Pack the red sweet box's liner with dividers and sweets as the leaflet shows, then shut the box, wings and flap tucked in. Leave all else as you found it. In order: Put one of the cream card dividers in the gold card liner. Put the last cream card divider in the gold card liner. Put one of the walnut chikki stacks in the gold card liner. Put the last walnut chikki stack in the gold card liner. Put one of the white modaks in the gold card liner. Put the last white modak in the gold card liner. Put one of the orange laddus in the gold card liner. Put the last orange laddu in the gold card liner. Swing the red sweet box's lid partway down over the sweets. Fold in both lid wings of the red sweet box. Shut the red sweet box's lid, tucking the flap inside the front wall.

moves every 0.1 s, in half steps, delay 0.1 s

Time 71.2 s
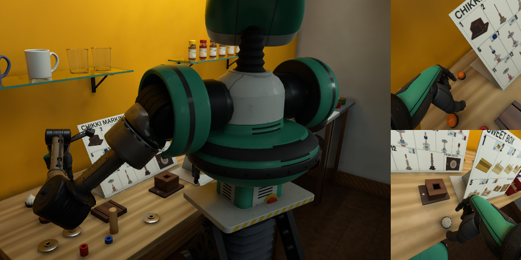C518 R503638524487598486488513599039t514510624i515584625m506543574r490540566l478539559e596606508 L386633508509599514567505426039t515490624i515416626m506457574r490459566l478461559e431596407

L389518506500454502500
L393518507502456502500
L407516506502460502500
L426512504500468502500
L457506502500482502500
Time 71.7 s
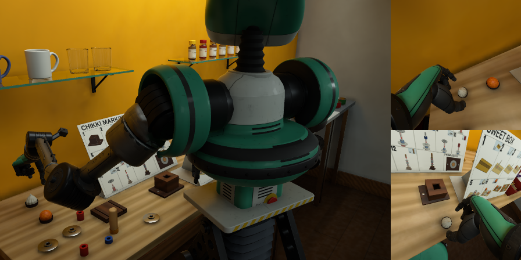C518 R503638525487598486488513599039t514510624i515584625m506543574r490540566l478539559e597606508 L361638509504599517588504453039t515490624i515416626m506457574r490459566l478461559e430594420

hold
L500498502500498502500
hold
hold
R500520500 L500520502
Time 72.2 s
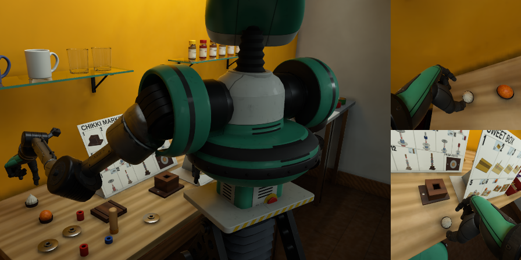C518 R503638524487598486488513599039t514510624i515584625m506543574r490540566l478539559e597606508 L355638510502599516592505460039t515490624i515416626m506457574r490459566l478461559e429592425

R500542500 L500542502
R500560500 L500562500
R500566500t500502500i500498500e508502491 L500566500t500498500i500502500
R500562500t501506500i501496500 L500564500t500495500i500503500m500500499
R502552500t500503500i500498500 L500554500t501491500i501507500m500500497r500500498l501500498
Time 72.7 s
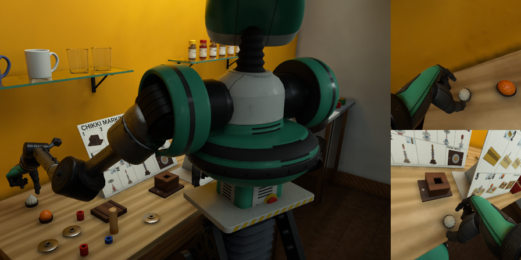C518 R502649525487598486488513598038t515510624i515583625m506543574r490540566l478539559e598607506 L355649510502599516592505460038t515490624i515416626m506457574r490459566l478461559e431594427

R502538500t500502500i500498500 L500540500t500498500i500503500m500499500r500501500l501500501
R500526498t500506500i500493500m500500499r500500499l500500499 L500526500t500497500i500504500l500500501
R500514500t500504500i500495500m500500501r500500501l500500501 L500514500t499500500m500500502r500500501
R500508500t500504500i500495500 L500508500t500497500i500506500
Rt500503500i500495500m500500501r500500501 Lt500496500i500506500
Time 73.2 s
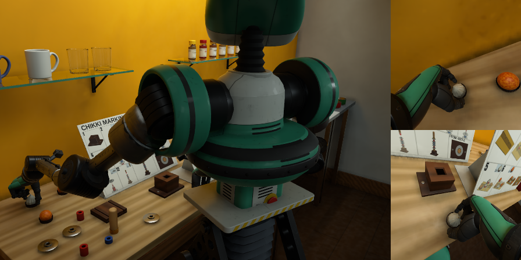C518 R502658525487598486488513598027t515518624i515576626m506543574r490540565l478539559e598608504 L355659510502599516592505460029t515484624i515423626m506456574r490460566l479461560e433594431

Rt500503500i500495500 Lt500496500i500506500
R500500500t500504500i500494500 L500500500t500496500i500506500
Rt500502500i500497500 L500502500t500498500i500504499
Rt501508499i501492498m500500498r500500498l501500498 Lt501493499i501508498m500500498r500500498l501500498
Rt501513498i502487497m500500497r500500497 Lm500500497r500500497
R500502500t501514497i502486496m500500497l501500497 Lt501492499i501508499m500500497l500500497
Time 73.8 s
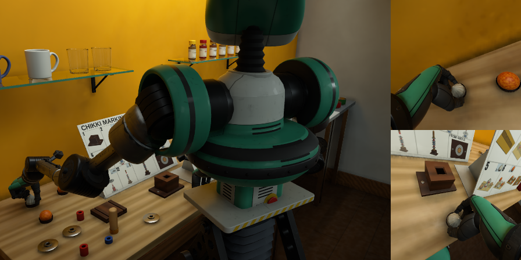C518 R503659525486598486488513599023t515519624i515572626m506543574r490540566l479539560e598608504 L355659510502599516592505460023t515481624i515429625m506457574r490460566l479461559e433594431

Rt501516497i501486497m500500497r500500497l501500497 Lm500500497r500500497
R500500500m500500497r500500497 L500500498m500500497r500499498l500500498
R500488500m500500497r500500497l500500498 L500488498r500499498
R500474500m500500497r500500497l500500498 L500472500
R500454500 L500446500t500492499i501508499m500500499l500499499
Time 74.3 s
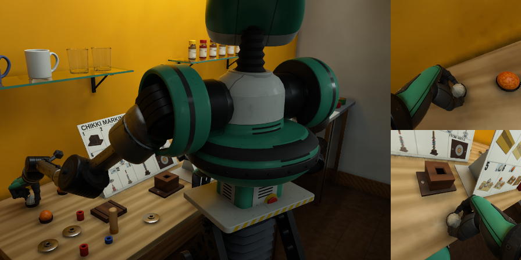C518 R503657525486598486488513598021t515521624i515571625m506543569r490540561l479539555e598607504 L355658510502599516592505460020t515479624i515431625m507457569r490459561l479460556e432594430

R500438502i502486497m500500497r500501497l500501498 L502426500t500491498i501509498r500499499
R503420505e496490522 L508414500500502500500t500490498i501510498m500499498r499499498l500499498
R506414509m500500497l500501498e495486526 L521416498500508500500t501488498i501512497m500499498
R516418524m500501498r499501498e505482527 L542432494500516500500
R529428540498500500500 L565456490500526500500t501486497i502514496m500500498r500499498l500500498
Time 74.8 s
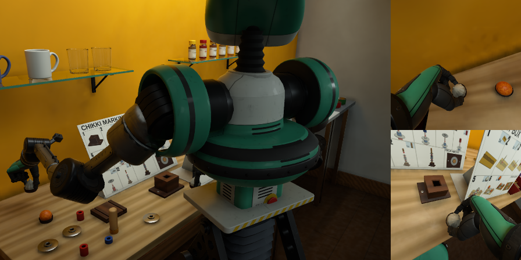C518 R503642526486598486489512599021t515521624i515571625m506543565r491541558l479540553e598606508 L357641510502599516591505459020t515478624i515431626m507456567r490458559l478459554e430594424

R544442558m500501499r499501499l500501499 L586480488498532498500t501485497i502515496m500500497r500499498
R553450570 L598490489498538498500e505508432
R559458575 L604494488500540498500
R557460572 L604496488500540498500t501484496m500499499r500499498l500499499
R549466563 L602496488500540498500
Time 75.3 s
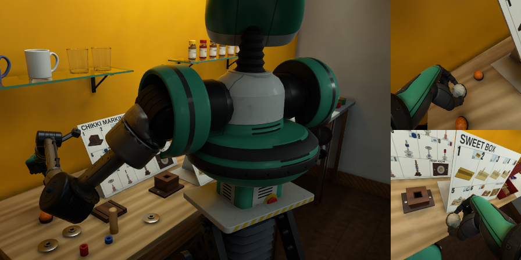C518 R514627540487598485489513598022t515521624i515571625m506545563r490542556l478542551e607597514 L378635507506599515576506435020t515478624i515432625m507456564r490457557l478459552e432596407

R537472550502500500500e535464511 L603498486500540498500
R521484529 L603498486500540498500
L603496486498540498500
L602496488498540498500
R500500500 L602496488500540498500
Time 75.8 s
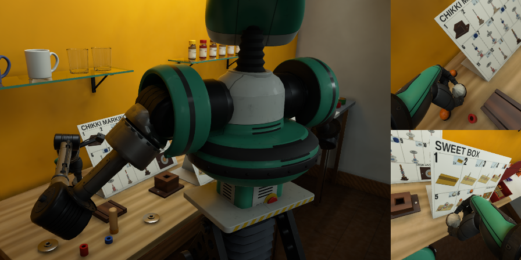C518 R522621550487598486488513598022t515521624i515571625m506545563r490542556l478542551e614590516 L407633503511599512547505412020t515478624i515432625m507455563r490457556l478458551e434595393

L602498488500538498500
L604496488500538498500
L604496488498540500500
L603496486500540500500
L600496487500538498500
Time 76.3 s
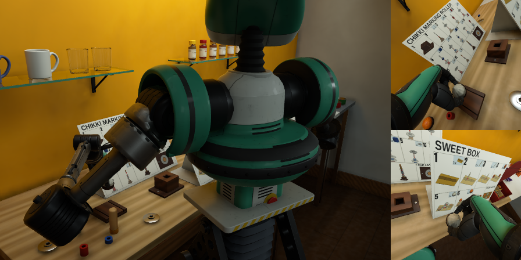C518 R522621550487598486489513599022t515521624i515571625m506545563r490542556l478542551e614590516 L431633500514599508518505402020t515478624i515432625m507455563r490457556l478458551e434593388

L596496487500536498500
L586496488498532498500
L569498491498526498500
L540498496500516498500
L515498499
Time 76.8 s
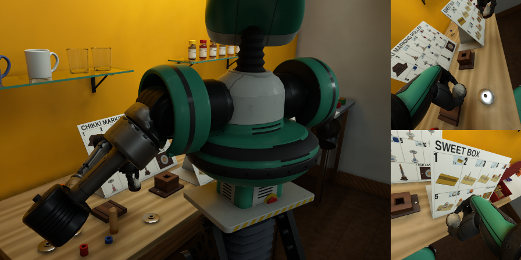C518 R522621550487598486489513599022t515521624i515571625m506545563r490542556l478542551e614590516 L455632496516599503487505401020t515478624i515432625m507455563r490457556l478458551e434593388

hold
hold
B500499500
B500496501
B501491502
B502486504
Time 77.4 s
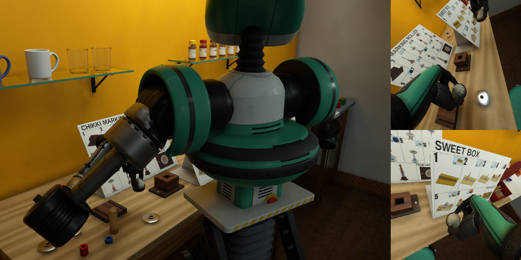C518 R522621550487598486488513599022t515521624i515571625m506545563r490542556l478542551e615590517 L456632496517599503486506401020t515478624i515432625m507455563r490457556l478458551e435593388

B503481505
B503476506
B503471507
B504467508
B505463509
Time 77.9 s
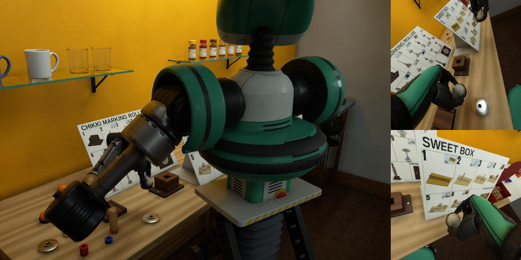C518 R528621557487598485487513598022t515521624i515571625m506545563r490542556l478542551e621590525 L463632502517599504488506401020t515478624i515432625m507455563r490457556l478458551e444593393

B506459510
B506455511
B506451512
B506447513
B507444514
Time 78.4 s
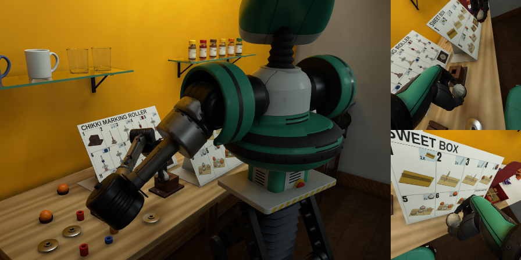C518 R540621571488598485483513598022t515521624i515571625m506545563r490542556l478542551e635590542 L477632513516599504492506401020t515478624i515432625m507455563r490457556l478458551e462593403

B508441514
B508439515
B509437515
B509435516
B509434516
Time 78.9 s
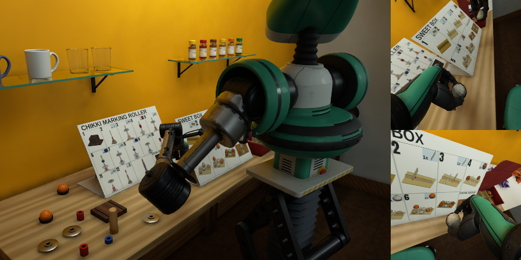C518 R559621593488598484478513597022t515521624i515571625m506545563r490542556l478542551e656590573 L499632532516599505497506400020t515478624i515432625m507455563r490457556l478458551e493593424

B509433517
B509432517
B509431517
Rt500515497r500501499 B509431517
B510431517
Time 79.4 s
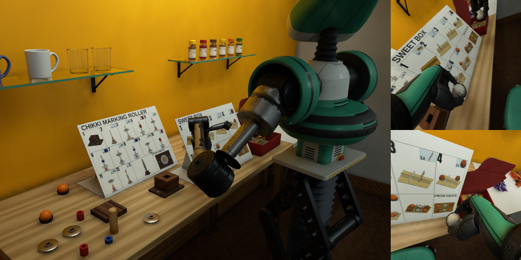C518 R575621615489598484472513595022t515521624i515571625m506545563r490542556l478542551e671590596 L518632550516599506503506400020t515478624i515432625m507455563r490457556l478458551e515593440

B509432517
B509434516
B508435516
B509437516
B508439515
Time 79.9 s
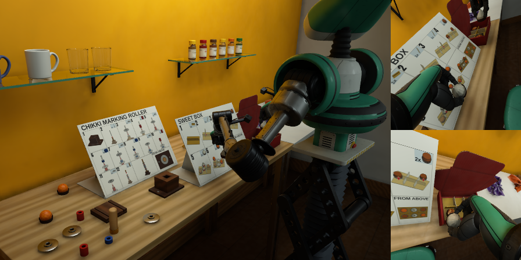C518 R590622640490598483467513593022t514521624i515571625m506545563r490543556l478542551e688590627 L538632572515599507509506401020t515478624i515432625m507455563r490457556l478458551e541593461

B508441514
B507444514
B507447513
B506451512
B506454511
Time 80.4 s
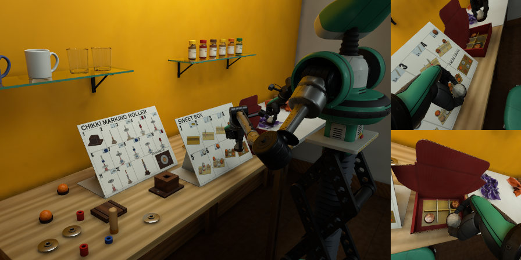C518 R604622664491598482462513591022t514521624i515571625m506545563r490543556l478542551e703590659 L555632594515599508514505401020t515478624i515432625m507455563r490457556l478458551e566593485

B506458510
B505462509
B504467508
B503471507
B503476506
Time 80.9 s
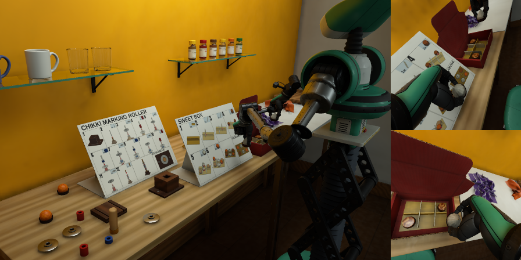C518 R612622679492598482459513590022t514521624i515571625m506545563r490543556l478542551e710590676 L565632607515599508517505402020t515478624i515432625m507455563r490457556l478458551e579593498

B502481505
B502486504
B501490503
hold
hold
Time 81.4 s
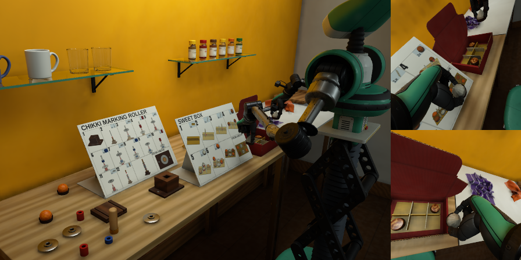C518 R614622685492598482457513589022t514521624i515571625m506545563r490543556l478542551e712590682 L569632612514599508519505402020t515478624i515432625m507455563r490457556l478458551e584593502

hold
hold
hold
hold
L513492525
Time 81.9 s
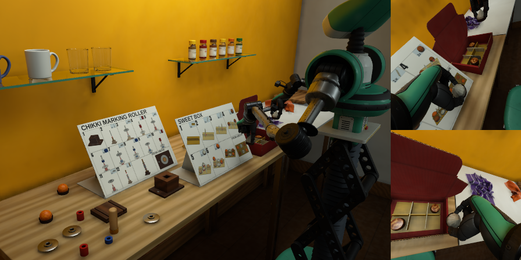C518 R614621685492598482457513589022t514521624i515571625m506545563r490543556l478542551e712590683 L569632612515599508519506402020t515478624i515432625m507455563r490457556l478458551e584593503

L529482551
L540474577
L547472591
L552476598
Rt502515497 L554482598
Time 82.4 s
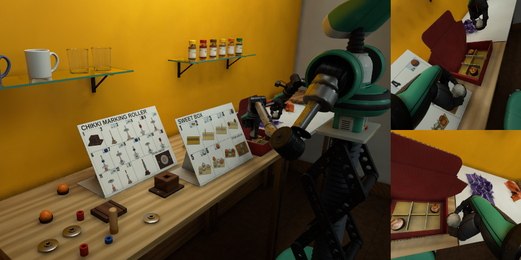C518 R614621685492598482457513590022t514521624i515571625m506545563r490543556l478542551e712590683 L576627626515599508519505402020t515478624i515432625m507455563r490457556l478458551e582601517

L552500596500498500500
L551518594
L551532594
L549538591
L543536580
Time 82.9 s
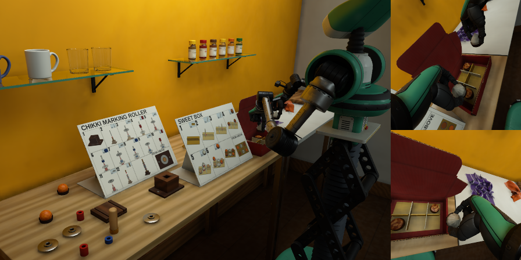C518 R614621685492598482457513590022t515521624i515571625m506545563r490543556l478542551e712590683 L591630653515599507519504402020t515478624i515432625m507455563r490457556l478458551e587609547

L534528564502498502500
L519516536
hold
hold
hold
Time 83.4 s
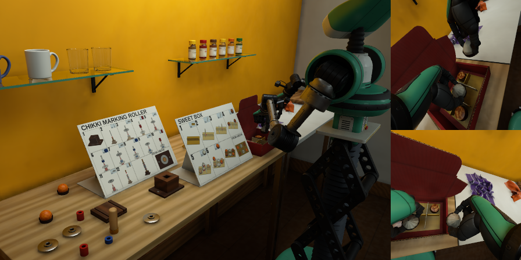C518 R614622685492598482457513589022t515521624i515571625m506545563r490543556l478542551e712590683 L597635664514599507520505402020t515478624i515432625m507455563r490457556l478458551e590610554

hold
hold
L503518505
L504538511
L506554511
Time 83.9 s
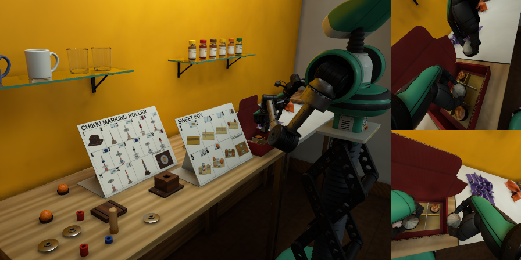C518 R614622685492598482457513589022t515521624i515571625m506545563r490543556l478542551e712590683 L597636665514599508520505402020t515478624i515432625m507455563r490457556l478458551e591610554

L506556509e504502499
L503556505e491496496
L500552502e491496494
L500548500
L500542500
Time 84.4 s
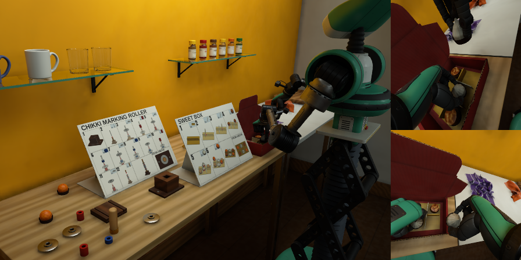C518 R614621685492598482457513589022t515521624i515571625m506545563r490543556l478542551e712590683 L598650667514599508520505402020t515478624i515432625m507455563r490457556l478458551e591610554

L500534500
L500524498
L500512498
L500508498t501489498i502511498
Lt500496500i500504500
